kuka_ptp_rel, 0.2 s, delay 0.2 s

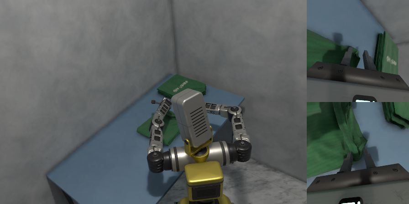R joints 88 14 -96 69 -108 57 -165, 622 -8 58, 48 21 -85, 67 -71 20, 33. L joints 86 0 -111 22 -113 43 -78, 770 166 66, 73 21 -65, 63 -57 52, 33. Torso joints 331. Base. Camera -882 152 1404, 79 3 -61, -6 -99 -13

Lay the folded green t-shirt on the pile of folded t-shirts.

R: PTP_REL {A1 1.68, A2 0.39, A3 1.01, A4 0.91, A5 2.46, A6 3.30, A7 0.61}
R: GRIP(36.3)
L: PTP_REL {A1 3.64, A2 4.27, A3 0.22, A4 9.08, A5 0.53, A6 4.02, A7 1.44}
L: GRIP(35.8)
